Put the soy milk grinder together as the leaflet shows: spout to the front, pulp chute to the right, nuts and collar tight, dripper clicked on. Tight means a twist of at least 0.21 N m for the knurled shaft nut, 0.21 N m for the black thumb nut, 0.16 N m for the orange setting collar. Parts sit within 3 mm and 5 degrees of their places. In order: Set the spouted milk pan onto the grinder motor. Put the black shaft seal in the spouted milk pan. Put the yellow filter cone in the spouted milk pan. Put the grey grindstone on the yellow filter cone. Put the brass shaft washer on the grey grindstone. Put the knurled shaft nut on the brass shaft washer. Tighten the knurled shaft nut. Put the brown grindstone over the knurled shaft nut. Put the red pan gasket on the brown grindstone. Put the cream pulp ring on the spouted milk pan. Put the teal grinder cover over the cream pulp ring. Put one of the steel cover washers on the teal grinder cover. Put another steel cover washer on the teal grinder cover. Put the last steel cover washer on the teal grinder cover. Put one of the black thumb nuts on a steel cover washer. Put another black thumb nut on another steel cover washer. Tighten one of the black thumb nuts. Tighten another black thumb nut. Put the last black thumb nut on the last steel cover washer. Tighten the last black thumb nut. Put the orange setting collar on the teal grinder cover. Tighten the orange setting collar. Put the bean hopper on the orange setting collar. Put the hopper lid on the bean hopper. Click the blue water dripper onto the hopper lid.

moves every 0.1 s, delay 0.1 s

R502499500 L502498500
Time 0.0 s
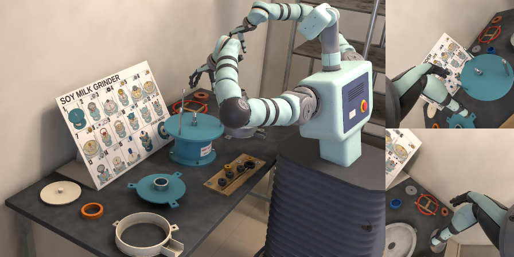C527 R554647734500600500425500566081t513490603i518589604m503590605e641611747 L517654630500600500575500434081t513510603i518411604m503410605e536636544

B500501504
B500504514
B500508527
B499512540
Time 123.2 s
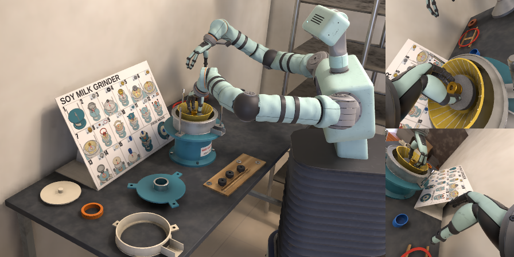C527 R514670735486599490422483440080t513492604i518584606m503587605e601665758 L511690660501600499570499429029t512482604i520440605m505440605e550638574

L500498499500444501500
L500498499499444501500t500498500i500503500m500502500
L501498498499443501500t500496500i500505500m500504500
L501497498499446501500m500504500
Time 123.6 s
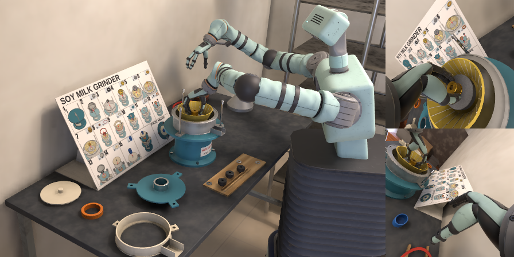C527 R514670735486599490422483440080t513492604i518584606m503587605e601665758 L511691660501600501600499506027t513481604i520441605m505441605e552629592

L501496499499462501500t500501500i500505500m500504500
L501497499499483501500i500505500m500504500
L501498498499514500500t501497500i499501500m500501500
L502499498499542500500t501491499i499503499m500503499e489507462
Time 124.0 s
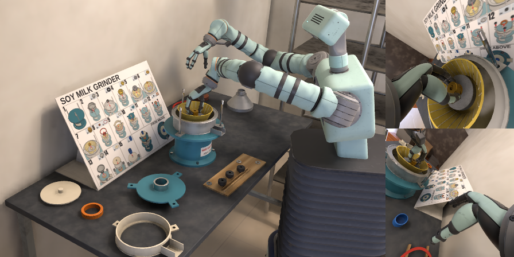C527 R514671735486599490422483440080t513492604i518584606m503587605e601665758 L511690660500600500589500546023t512481604i521446606m505444606e554627598

L502499499500554500500t501485497i499505498m500505498
L502498499500556500500t500484495i499508497m500507497
L501498499501556500500t499484495i499510497m499509496
L501498500501557500500i498510497
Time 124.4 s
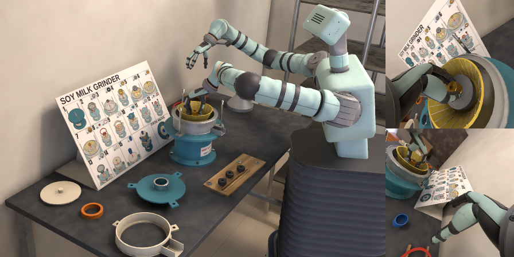C527 R514670735486599490422483440080t513492604i518584606m503587605e601665758 L511691660501600499595499469020t514477604i520445605m506444605e550635578

L501498499501557500500t500485496
L501498499501556500500i498508498m500509497
L501498499501556500500
L501498499501556500500
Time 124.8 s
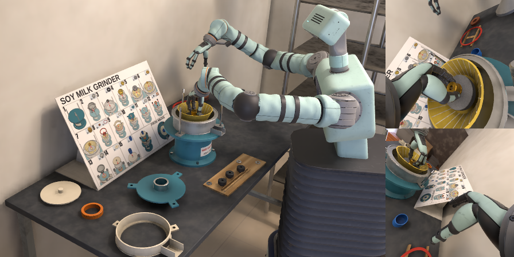C527 R514670735486599490422483440080t513492604i518584606m503587605e601665758 L511691660500600498539499408019t513478604i520446605m505445605e550647572

L501498499501557499500
L501498500501553499500
L502498500502533500500
L503498500501512500500t497484495m500507497
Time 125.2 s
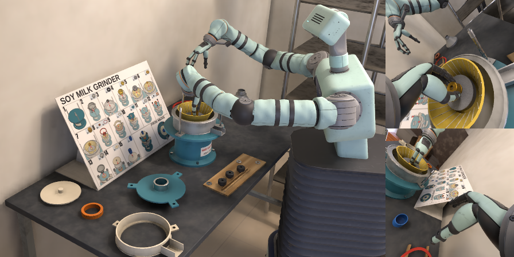C527 R514670735486599490422483440080t513492604i518584606m503587605e601665758 L511691660500600500463500407019t515478605i520446605m505446605e550652587

hold
hold
L502497500500504500500t498487496i500506498m500505498
L502497500500508500500t500496499i500502499m500502499
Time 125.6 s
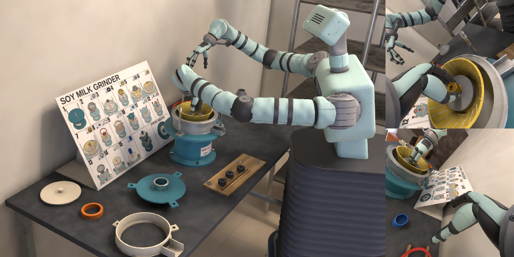C527 R514670735486599490422483440080t513492604i518584606m503587605e601665758 L511691660500600500458500409020t513478604i520447605m505446605e550652589

L502498500500507500500t501500500i500499500m500499500
L502498499500501500500t500501500i499498500
L501498499500480500500t500501500i499498500m500498500
L500498499500457500500t499501500i500497500m500497500
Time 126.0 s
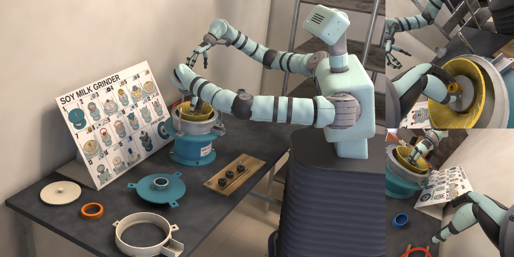C527 R514671735486599490422483440080t513492604i518584606m503587605e601665758 L511690660500600499456499410024t514481605i520445605m505445605e550652587

L501498498500447500500t500502500i500496500m500496500e497489455
L501498498501445501500
L501498499501446501500t500501500i500497500m500498500
L502498499501446500500t499499500
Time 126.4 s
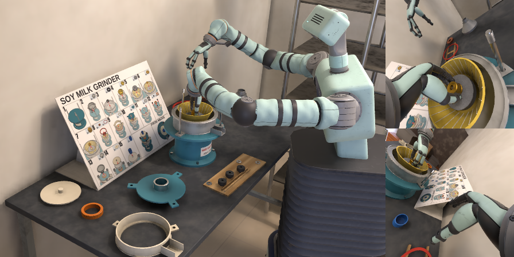C527 R514670735486599490422483440080t513492604i518584606m503587605e601665758 L511690660500600498533498406029t514483605i519441605m505441605e550643572

L502498499501445500500
L501498499501445501500t499496500i500502500m501502500
L500498499500445501500t499494500i500504500m501505500
L500498499500448501500t499494500i500504500
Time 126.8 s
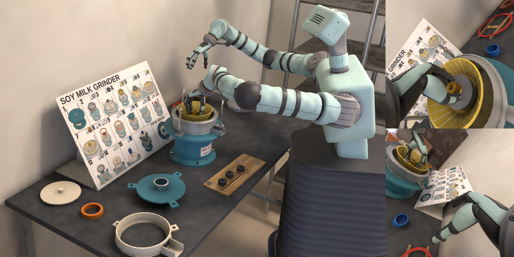C527 R514670735486599490422483440080t513492604i518584606m503587605e601665758 L511691660501600500592499461027t513481605i520441605m505442605e551631581

L500497499499462501500t500494500i500505500m499500500
L501497498499479501500t501495499i500501500m499503499
L501498498499491501500t503485495i499505498m499507497
L501498498t504477492i499510497m500511496
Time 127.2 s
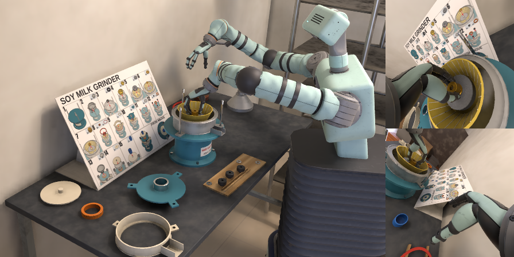C527 R514671735486599490422483440080t513492604i518584606m503587605e601665758 L511690660500600501600500508022t512478605i520444606m505444605e553628590

Lt503481494i499508498m500507498
Lt503480493i499509497m500508497
Lt504477492i498510497m500509497
Lt504475490i498511496m500510496
L501498499500501500500
L501498500500507500500
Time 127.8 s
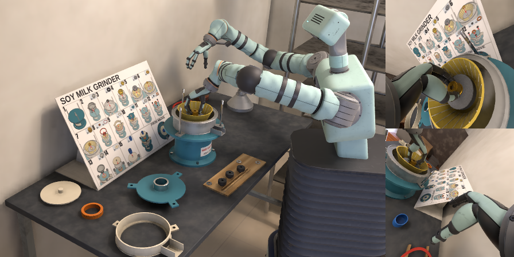C527 R514670735486599490422483440080t513492604i518584606m503587605e601665758 L511691659500600500600500509019t512476604i520445605m505445605e553627590

L500497500500515500500
L500497500500518500500
L501498500501518500500
L501498500501519499500
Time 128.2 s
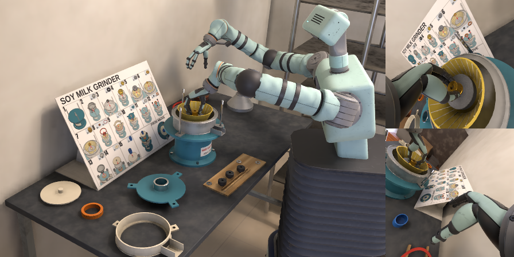C527 R514670735486599490422483440080t513492604i518584606m503587605e601665758 L511691659499600499599500488019t513477604i519444605m505446605e551630584

L501497500500519500500
L501497501500518500500e499505488
L501497501501519500500
L501497501501519500500
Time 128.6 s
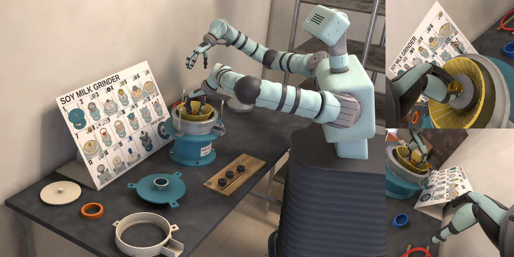C527 R514670735486599490422483440080t513492604i518584606m503587605e601665758 L511691659500600499592500461019t515477604i519444605m505446605e551633578

L502497501500519500500
L502497502500519500500
L502497502501519499500t499476490
L502497502501519499500
